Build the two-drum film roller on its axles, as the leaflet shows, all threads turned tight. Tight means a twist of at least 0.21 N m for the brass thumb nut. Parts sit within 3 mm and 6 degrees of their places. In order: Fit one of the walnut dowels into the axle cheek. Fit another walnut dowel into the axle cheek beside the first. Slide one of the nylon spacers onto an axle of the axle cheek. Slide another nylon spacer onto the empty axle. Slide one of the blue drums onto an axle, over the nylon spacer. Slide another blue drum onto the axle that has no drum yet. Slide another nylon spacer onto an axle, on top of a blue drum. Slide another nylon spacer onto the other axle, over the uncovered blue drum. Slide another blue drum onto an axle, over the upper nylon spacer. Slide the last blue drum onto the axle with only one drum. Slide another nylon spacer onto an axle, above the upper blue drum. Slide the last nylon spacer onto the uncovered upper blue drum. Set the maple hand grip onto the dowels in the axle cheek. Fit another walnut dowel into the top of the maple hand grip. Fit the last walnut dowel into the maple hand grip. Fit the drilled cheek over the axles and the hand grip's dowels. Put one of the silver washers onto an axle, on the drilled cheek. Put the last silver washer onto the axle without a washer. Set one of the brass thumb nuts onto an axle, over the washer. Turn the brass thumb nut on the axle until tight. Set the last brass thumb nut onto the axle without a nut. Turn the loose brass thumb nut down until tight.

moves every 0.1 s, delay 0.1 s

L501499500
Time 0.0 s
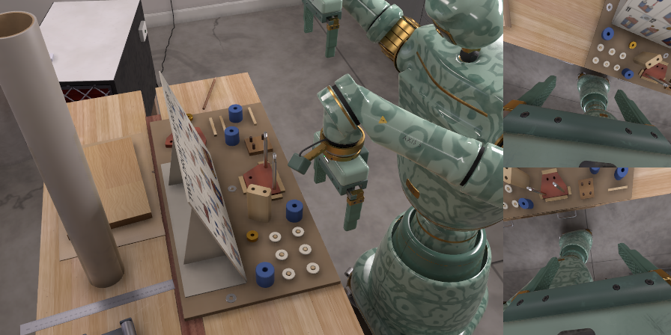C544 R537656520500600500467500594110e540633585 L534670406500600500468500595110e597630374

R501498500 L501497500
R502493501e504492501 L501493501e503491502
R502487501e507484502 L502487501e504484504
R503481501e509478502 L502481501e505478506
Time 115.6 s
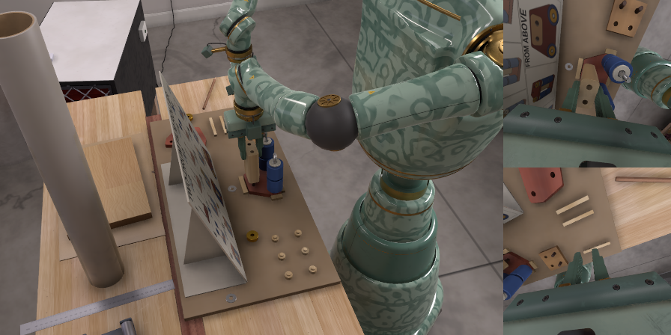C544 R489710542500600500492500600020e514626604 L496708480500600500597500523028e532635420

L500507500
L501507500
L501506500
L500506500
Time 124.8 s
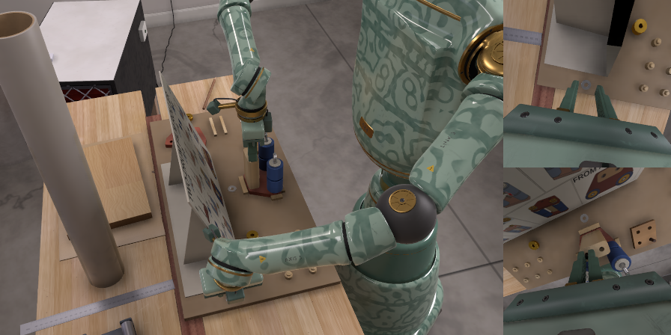C544 R496706476498600499492501600015e491631546 L484725398492593535597500523032e557649382

hold
R500496500
R500490500
R500486505500502500500
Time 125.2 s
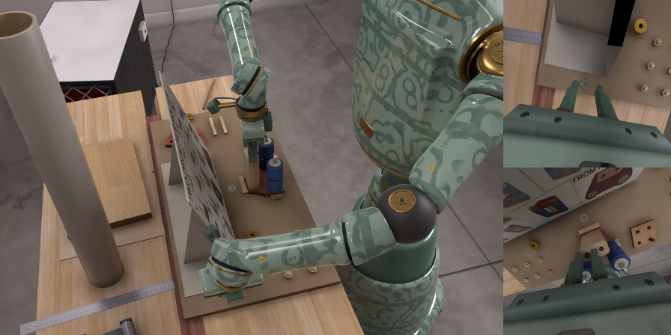C544 R496704476498600499492501600017e491630546 L484725398492593535597500523032e557649382

R500484513500505500500
R500489526500508500503
R500498540500512500500
R500508548501515500500
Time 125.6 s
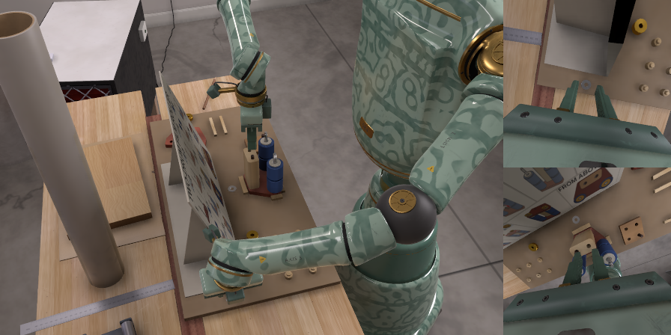C544 R496700484498600499501501600020e491628552 L484725398492593535597500523032e557649382

R502516551501516499500
R506522549500516499500
R511527546500515499500
R513529542500515499500
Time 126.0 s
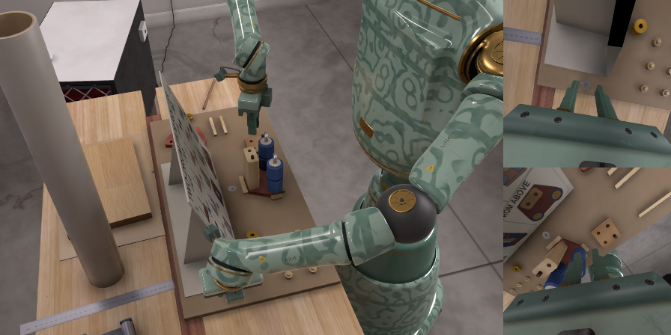C544 R497707504499600499524501597020e495630572 L484725398492593535597500523032e557649382

R514529537501514499500
R512523528500511500500
R508515518500507500500
R505509511500504500500
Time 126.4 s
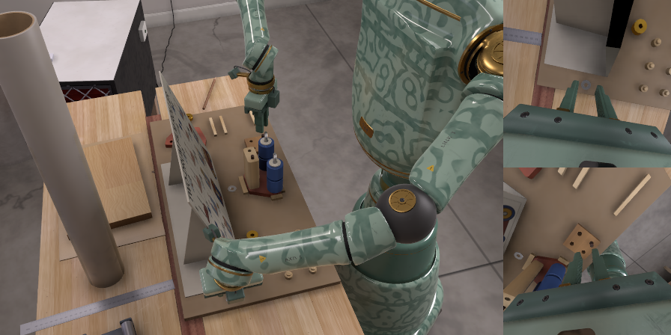C544 R503719519500600499542501591020e502637587 L484725398492593535597500523032e557649382

hold
hold
hold
R499503500
R498508500
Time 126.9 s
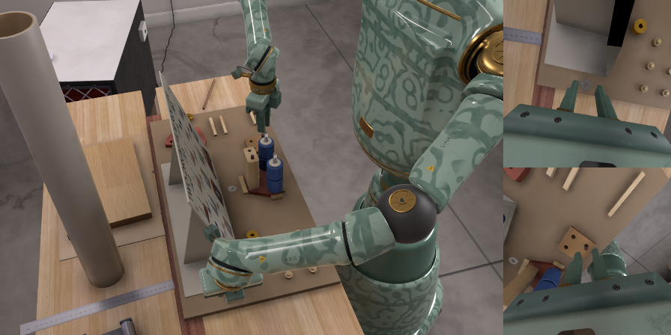C544 R503720520500600499543501590020e503638588 L484725398492593535597500523032e557649382

R498513500501500499500
R499515500
R500513500
R501510500
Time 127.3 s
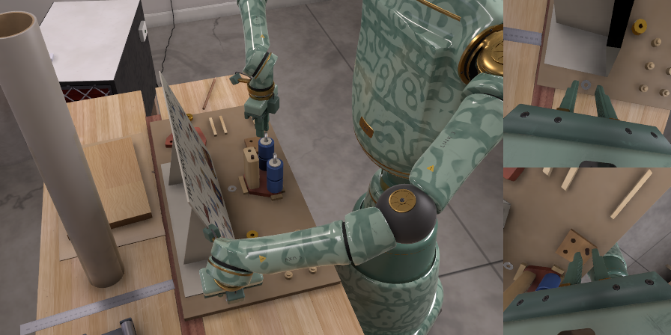C544 R502725520501600500544499590020e503640586 L484725398492593535597500523032e557649382

hold
hold
hold
R500500501500500501480
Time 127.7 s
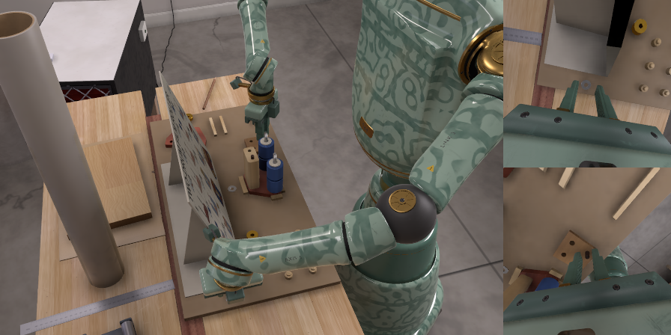C544 R502727520501600500543499590020e503641585 L484725398492593535597500523032e557649382

hold
R501500500
hold
hold
hold
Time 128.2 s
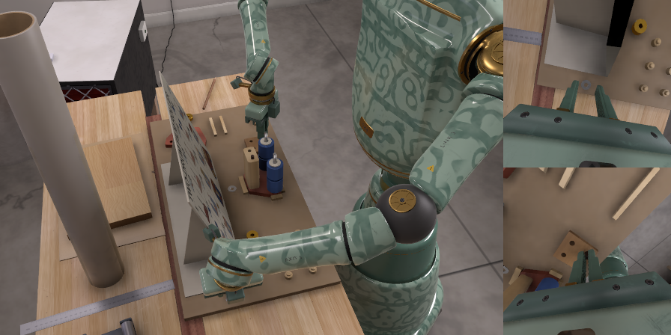C544 R502727520500600500543500590007e503641585 L484725398492593535597500523032e557649382

R500497500
R500492500
R499484498
R498477494500502500500
R496472485500505500500
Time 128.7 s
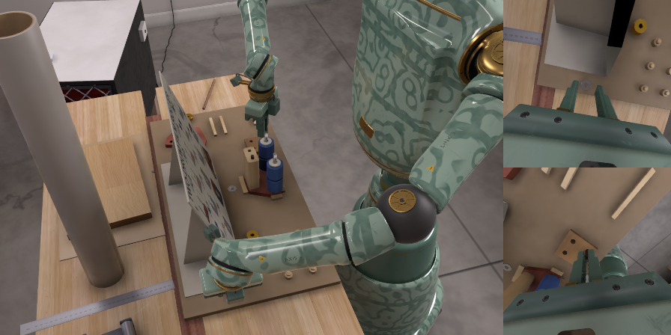C544 R502723519500600500544500590007e502638586 L484725398492593535597500523032e557649382

R493470474500508499500
R490468466500510499500
R489468463500511500500
R489469461500511501500
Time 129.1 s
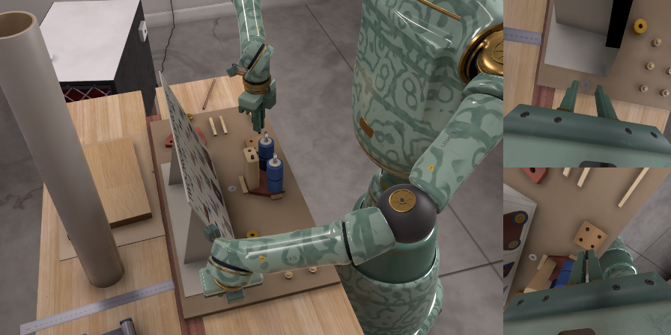C544 R499710508500600500554500584007e497634576 L484725398492593535597500523032e557649382

R490471459500511500500
R492478459500510500500
R494486460500509500500
R496494467500508501500
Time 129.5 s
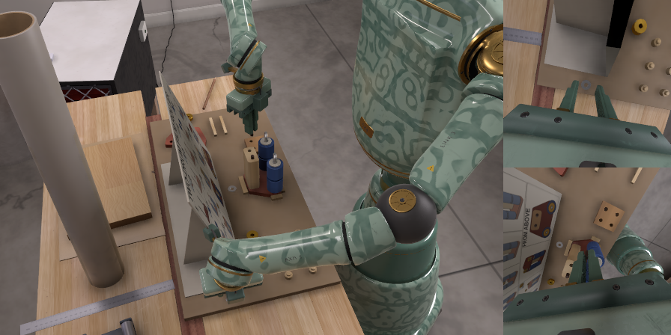C544 R495700493501600500566499576007e493632564 L484725398492593535597500523032e557649382

R498499478499505501500
R499501488
R500500496499501500500
hold
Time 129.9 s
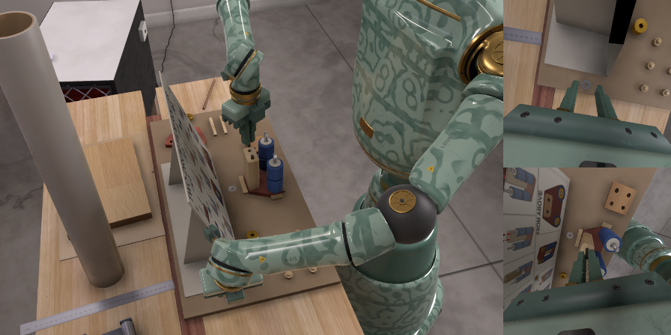C544 R494699483500600500571500570007e492632554 L484725398492593535597500523032e557649382

hold
hold
R501502501501500501500
R502503501502500503500
R502504501
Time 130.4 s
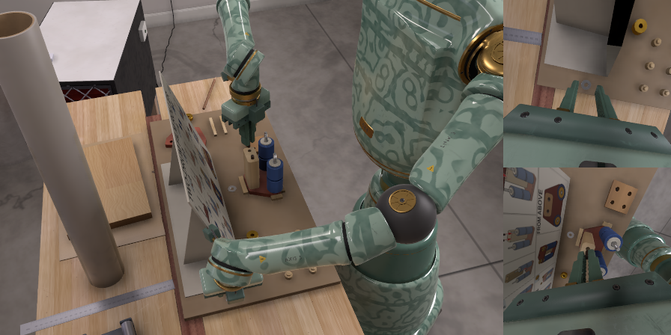C544 R494699483500600500572500570007e492632554 L484725398492593535597500523032e557649382

R501505500
R500507500
R500507500
R501507501
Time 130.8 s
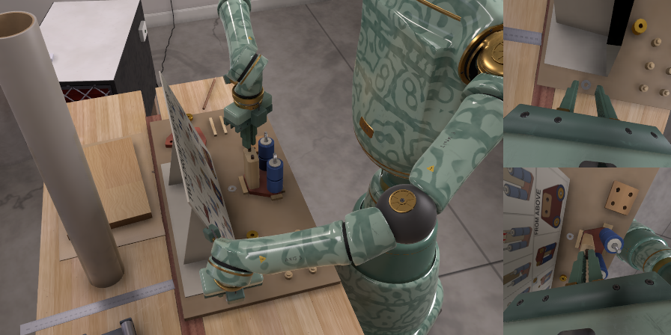C544 R494702483498600502572501570007e492633553 L484725398492593535597500523032e557649382

R501507501
R501507500
R500506500
hold
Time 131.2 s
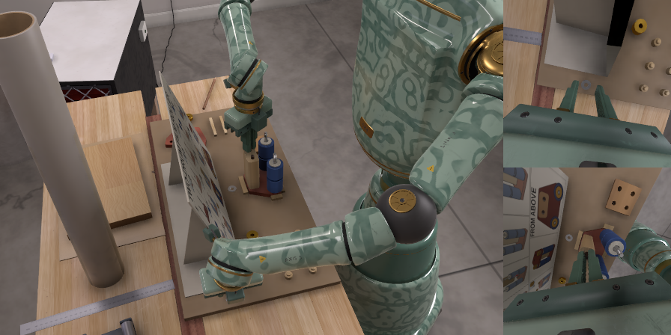C544 R494705483498600502572501570007e492635553 L484725398492593535597500523032e557649382

R501501500
R501500500
hold
R501500500500500500510
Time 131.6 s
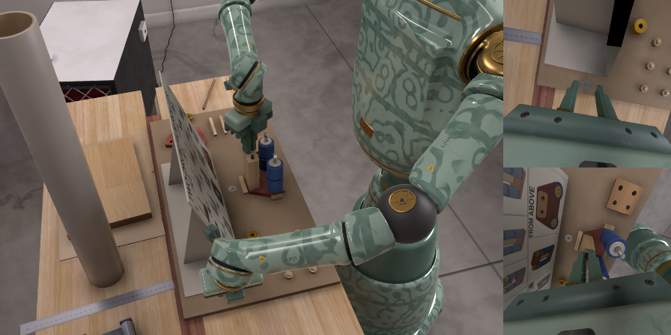C544 R494705483498600502572501570007e492635553 L484725398492593535597500523032e557649382

hold
hold
hold
R500498501
R500493501
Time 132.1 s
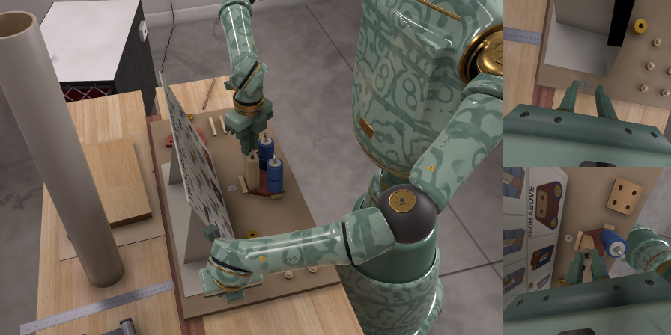C544 R494705483498600502572501570017e492635553 L484725398492593535597500523032e557649382

R500487501500501500500e500498502
R497485503500505500500e500497505
R494486507500510500540e500496509
R492491512500515499540e500496512
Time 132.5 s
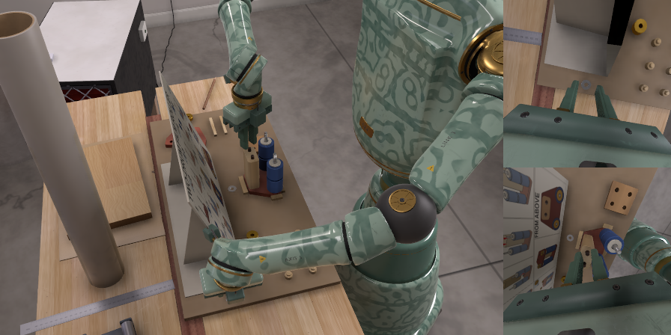C544 R493701484498600502575501566017e492634554 L484725398492593535597500523032e557649382

R491496514500517499540
R491500515500519500537
R492502516500519500500
R492504518500520500500
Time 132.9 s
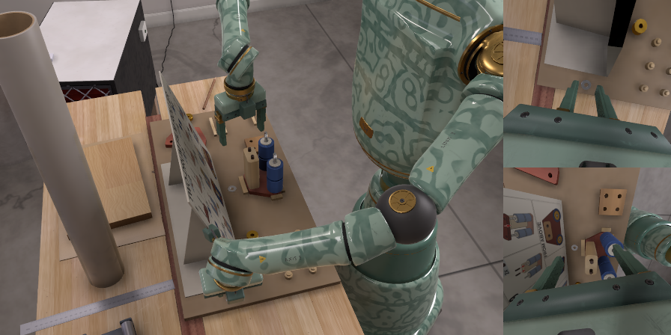C544 R489699491499600502591500542092e493634561 L484725398492593535597500523032e557649382

R492505519500520500500
R493505519500519500500
R493506519500519500500
R493506518500519500500
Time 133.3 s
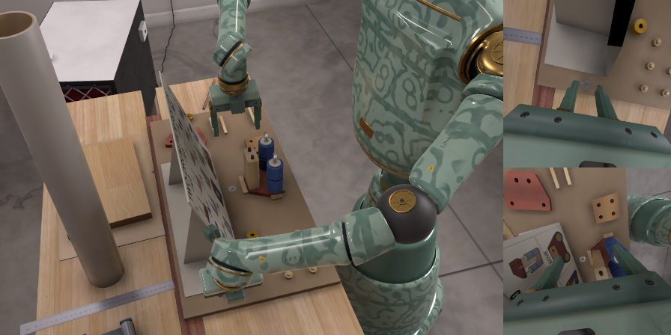C544 R486701498500600501598500518092e494636567 L484725398492593535597500523032e557650382

R492506518500520500500
R493506518500519500500
R493506519500519500500
R493505519500519501500
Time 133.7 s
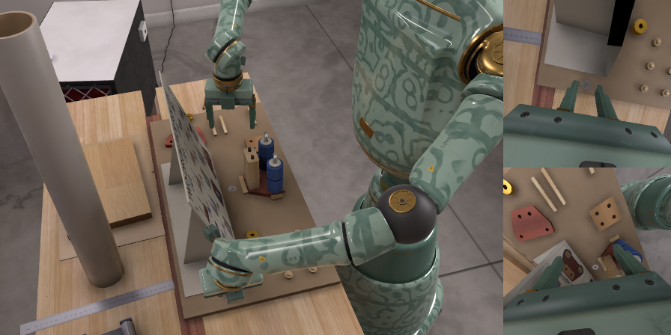C544 R483704505500600501599500489092e497638574 L484725398492593535597500523032e557650382

R493505519500520501500
R493506518500519500500
R492506518499519500500
R491506518500519500500
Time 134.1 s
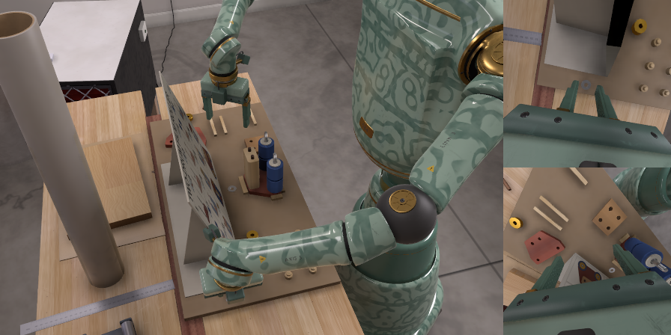C544 R479707514500600500591500458092e501640582 L484725398492593535597500523032e557650382

R491507517500519500500
R490507516500519501500
R489508514500520501500
R487508513500520500500
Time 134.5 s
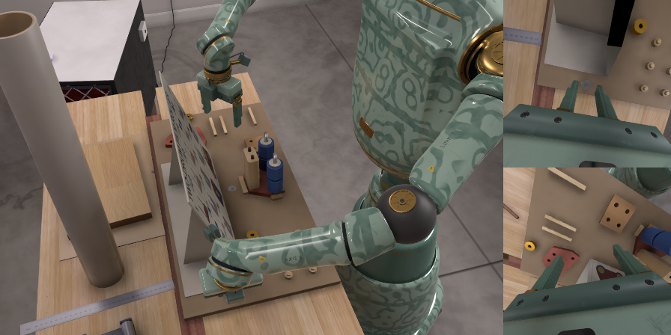C544 R475710521500600500575500433092e504642586 L484725398492593535597500523032e557649382

R486509511500519500500
R484509510500519500500
R482509508500519500500
R481509506500519501500
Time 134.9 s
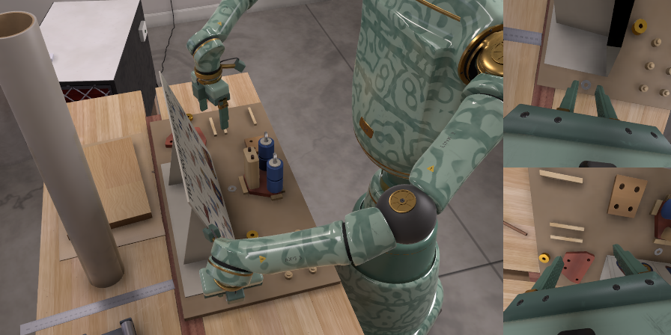C544 R468714525501600500553499415092e504645586 L484725398492593535597500523032e557649382

R480510505501519501500
R480511504501519501500
R480511502500520501500
R481511501500520501500
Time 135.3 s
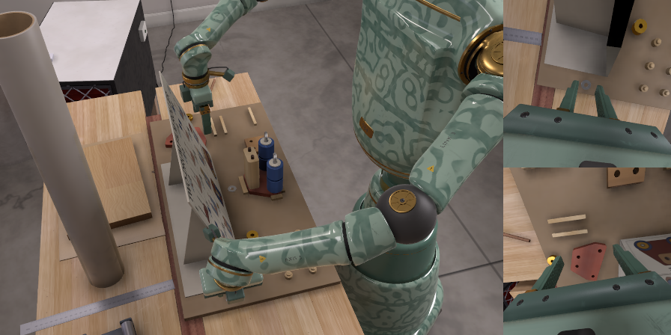C544 R459719527500600500526500403092e503648582 L484725398492593535597500523032e557649382

R481510500500519500500
R482509498500518500500
R485508497500515501500
R489506498500511501500
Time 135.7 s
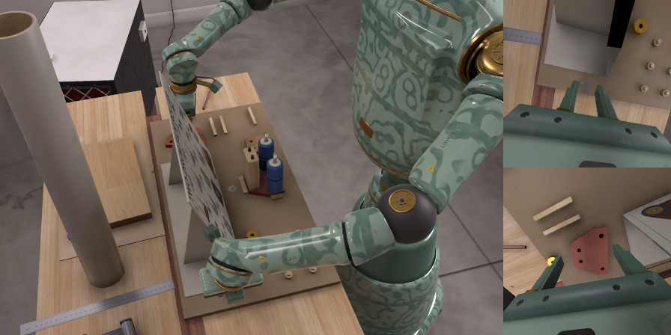C544 R452723526501600500503500400092e502650577 L484725398492593535597500523032e557649382

R493504499500507501500
R497502499500504501500
hold
R500499500500500500500
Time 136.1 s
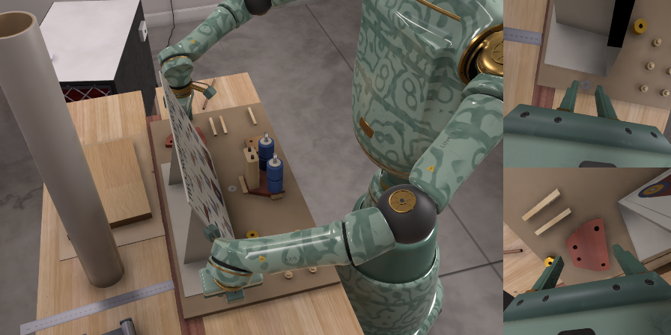C544 R450724526500600500493500400092e501652574 L484725398492593535597500523032e557649382

hold
hold
R500504500
R500508499
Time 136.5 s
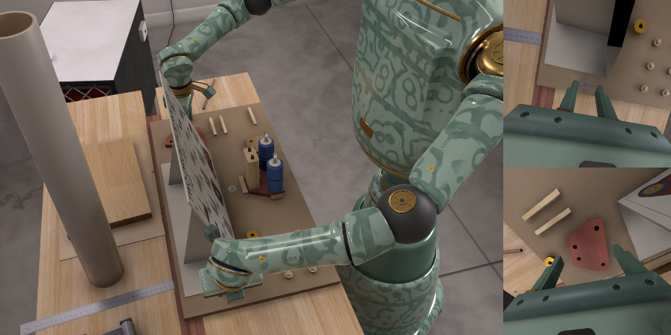C544 R450725526500600500493500400092e501652574 L484725398492593535597500523032e557649382

R500512499
R500514500
R500513500
R500509500
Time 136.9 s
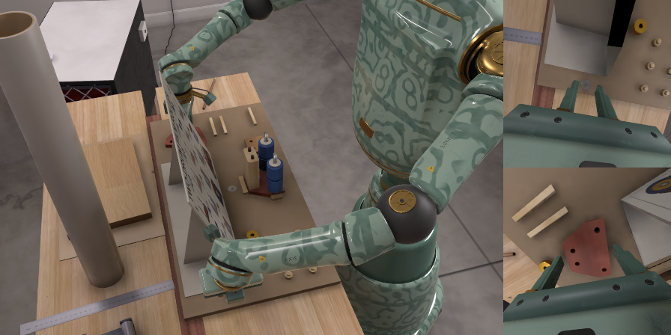C544 R449731526500600500493500400092e502655571 L484725398492593535597500523032e557650382

R500504500
hold
hold
R501499501500499500460
R501499501500499500460
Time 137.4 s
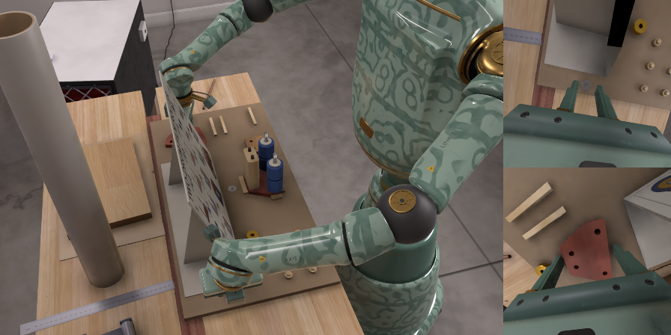C544 R449732525500600500493500400092e502655571 L484725398492593535597500523032e557649382

R500499500500500500460
R500500500500500500490
R500499500500500500490
R501499500500500500490
hold
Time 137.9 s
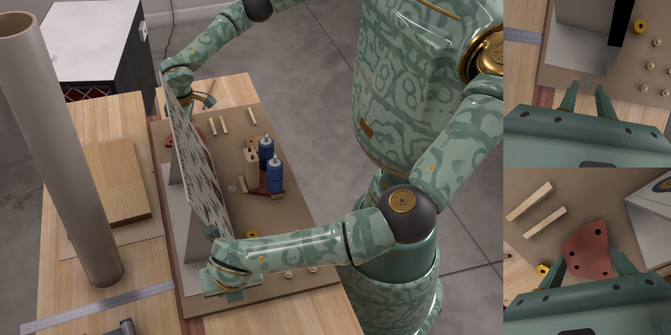C544 R449732526500600500494500400076e502655571 L484725398492593535597500523032e557650382

R500494500
R501487500
R504482501500496501500
R508482501500492500500
R513483501500488500500
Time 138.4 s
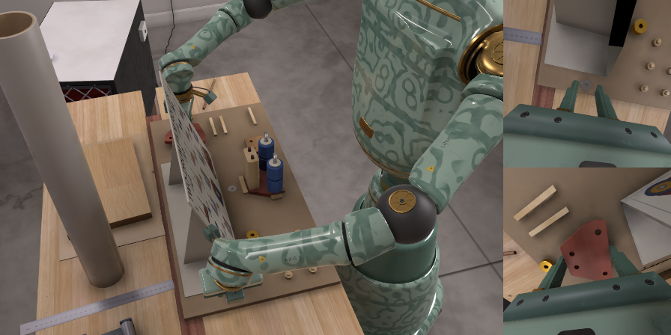C544 R450727526500600500496500400076e502653573 L484725398492593535597500523032e557650382

R517485501500485499500
R520486502500482499500
R521485503500481499500
R523484502500481500500
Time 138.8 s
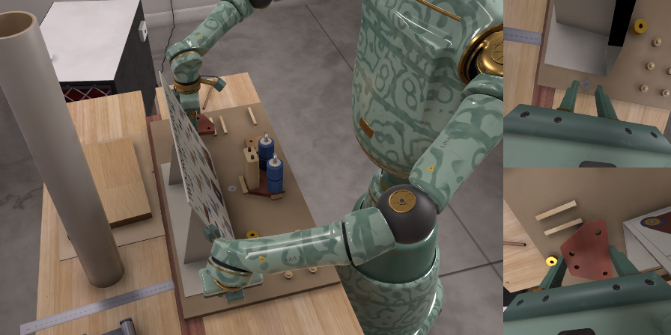C544 R457720526500600500521500402076e503648582 L484725398492593535597500523032e557650382

R523483500500482500500
R523484497500482499500
R521484495500481499500
R519485492500481499500
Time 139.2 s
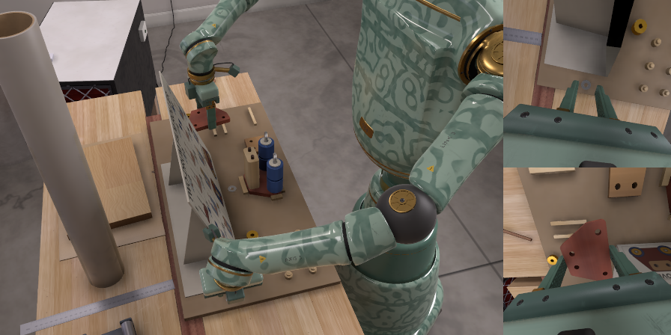C544 R467713526499600500547500412076e504644587 L484725398492593535597500523032e557650382

R518486488500481499500
R517487485500482499500
R516488483500482500500
R516488481500481500500
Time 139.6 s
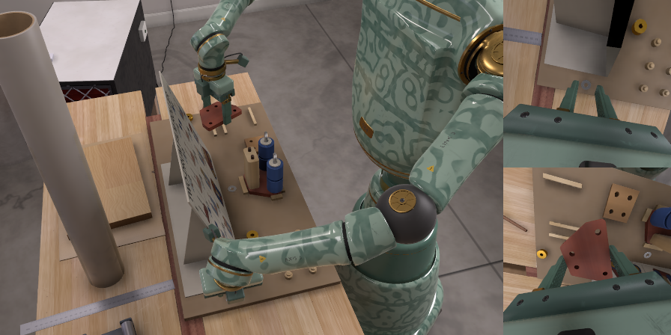C544 R473709522500600500567500425076e503642586 L484725398492593535597500523032e557650382

R515488480500481500500
R515488480499481499500
R514488479499482499500e494499487
R515489479500482500500
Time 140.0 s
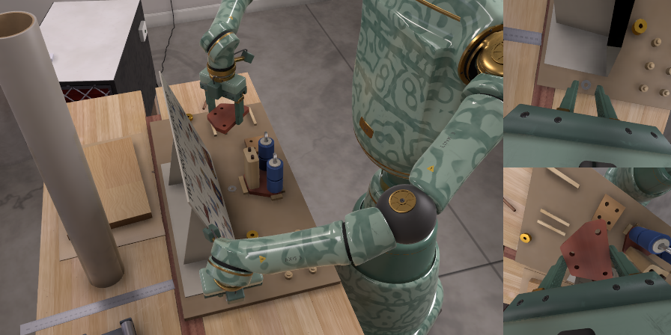C544 R480703512500600500587500450076e500639581 L484725398492593535597500523032e557649382

R515489480500481500500
R515489480500481500500
R515489480500481500500
R514489480500482500500
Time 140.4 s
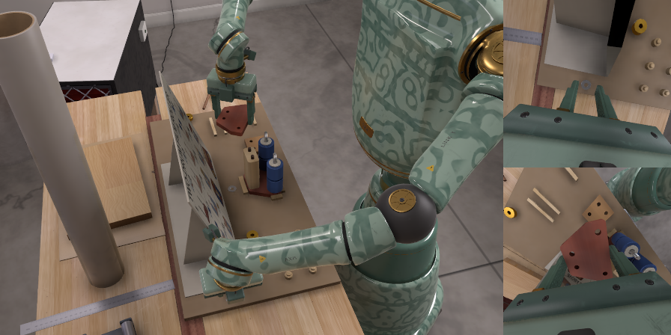C544 R486699503500600500597500476076e497637574 L484725398492593535597500523032e557649382

R515490479500482499500
R516491479499481499500
R516493480499482500500
R515495482500483500500
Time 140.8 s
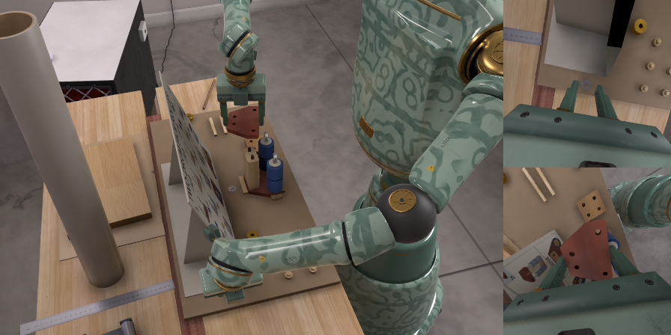C544 R492695496500600500600500500076e494635568 L484725398492593535597500523032e557649382

R514497484500485500500
R511498488500489500500
R507498492499493500500
hold
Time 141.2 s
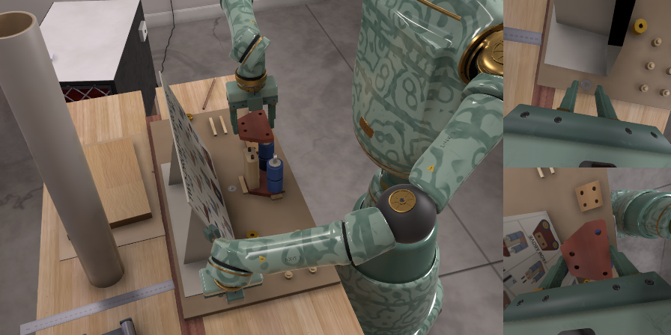C544 R498694488500600500598500522076e493634560 L484725398492593535597500523032e557649382

R502500499500499500500
R501500500
hold
R501500499
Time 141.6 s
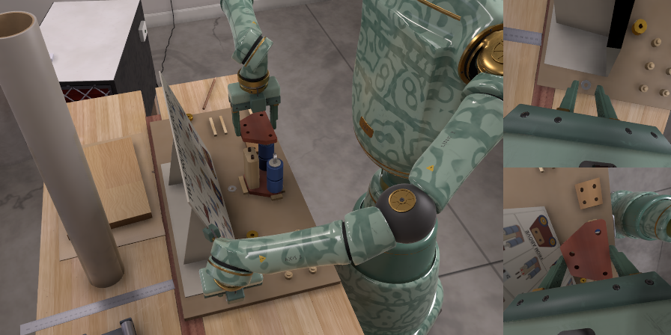C544 R498694488500600500597500524076e493634560 L484725398492593535597500523032e557649382

R503502494
R505505488
R506506484
R506506484500499501500
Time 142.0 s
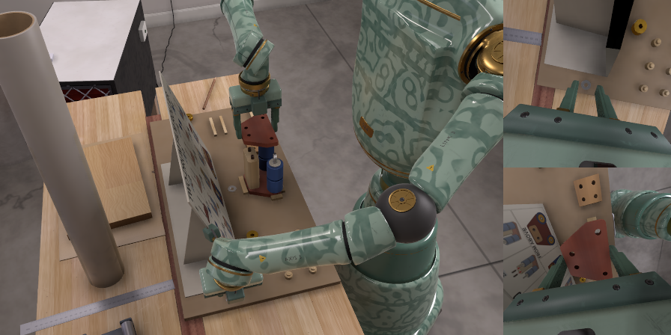C544 R499695485500600500597500524076e492635557 L484725398492593535597500523032e557649382

R503506490
R501506497
R501506500
R501507501
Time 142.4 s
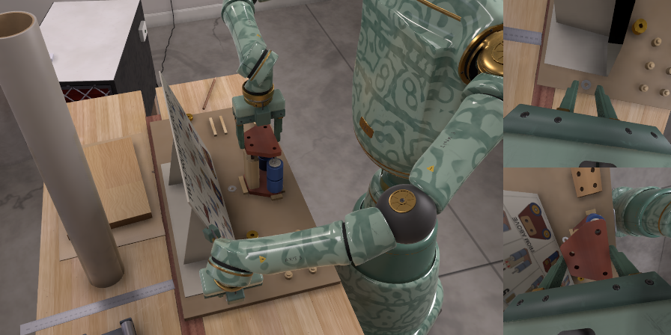C544 R500698481499600500597501525076e492637552 L484725398492593535597500523032e557649382

R501508500
R500509500
R500508500
R501508501
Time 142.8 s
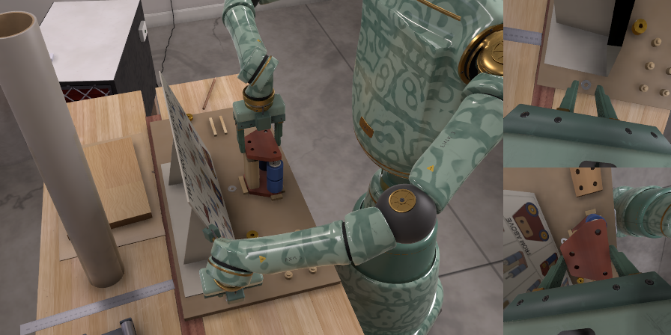C544 R500702481499600500597501525076e493639552 L484725398492593535597500523032e557649382

R501508501
R500508500
R500505500
hold
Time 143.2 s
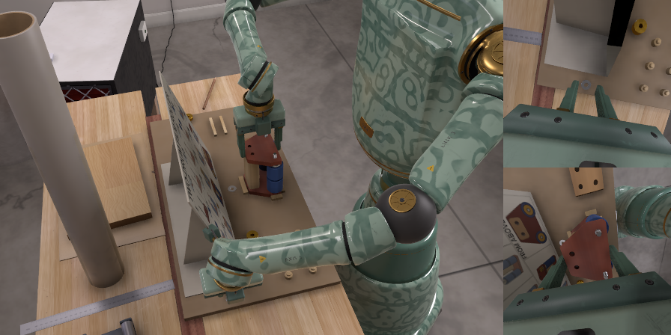C544 R501705481499600500597500525076e493641552 L484725398492593535597500523032e557649382

hold
R500501500500500500510
hold
hold
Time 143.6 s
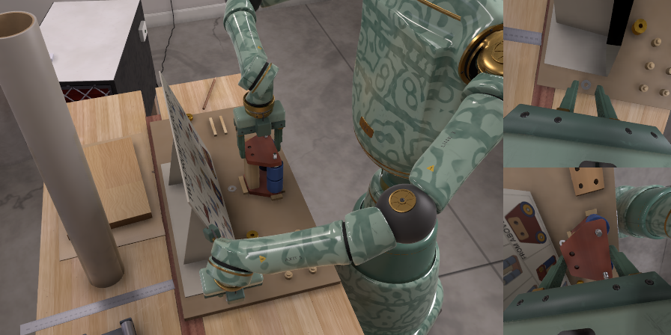C544 R500706481499600500597501525086e493641552 L484725398492593535597500523032e557649382

R501499501
R501496501
R500490500
R499487499500499500500
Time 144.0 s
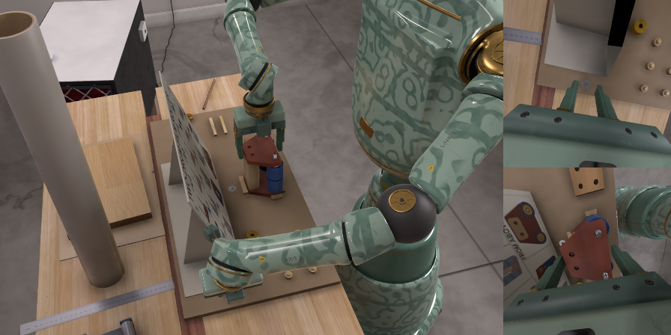C544 R501705481499600500597501525086e493641552 L484725398492593535597500523032e557649382

R498487499500496500500
R496489498500491499500
R493492497499487499500
R491494496499485500460
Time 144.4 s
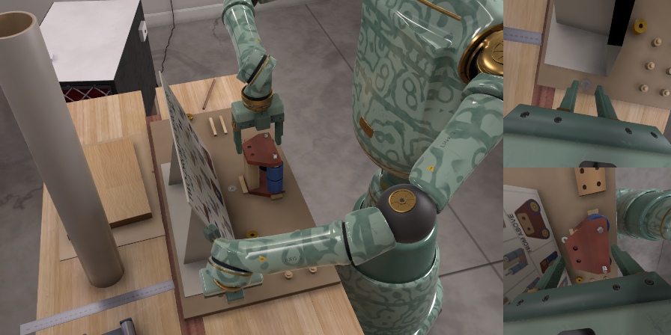C544 R499700480500600500594500533086e492636552 L484725398492593535597500523032e557649382

R489495496499483500460
R488494496499482499460
R487496497499481499486
R486497499499481499500e499496500
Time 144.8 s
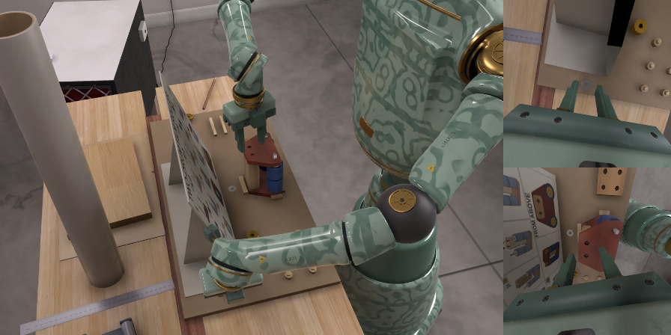C544 R495698479501600499585500553034e492634551 L484725398492593535597500523032e557649382

R487499500499481500500e500499501
R487500501499482500500e500498501
R488501502499481499500
R488502502499481499500
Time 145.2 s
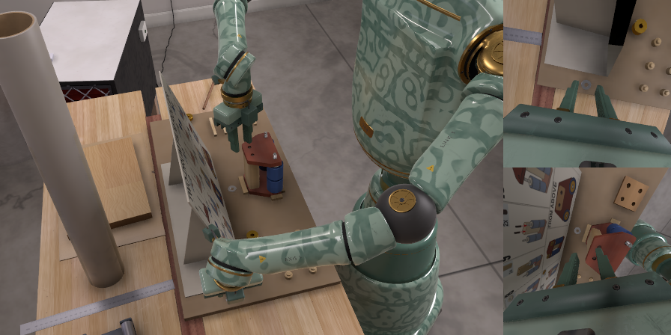C544 R489697478502600498567500574032e491632551 L484725398492593535597500523032e557649382

R488503502499481499500
R489504501500482499500
R491507500500482499500
R492510498499481499500
